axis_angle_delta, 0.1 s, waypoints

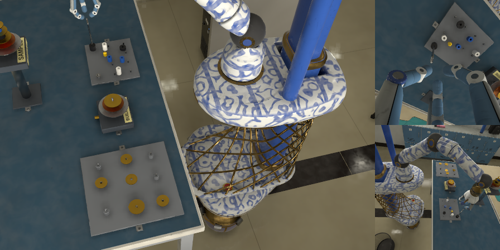R 544 -303 1001, 0 0 -100, -14 99 0, 22, tips 0 -19 147, 16 10 147, -17 10 147. Base. Camera 525 939 2028, -17 -55 -82, -97 25 3

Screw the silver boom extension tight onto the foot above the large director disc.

position: 0.1 -1.2 -0.7; rotation: -0.23 -0.97 0.12 0.4; gripper: 2.1; thumb: 0.0 0.1 -0.1; index: 0.0 0.0 0.0; middle: 0.0 0.0 0.0
base: 0.0 0.0 0.0
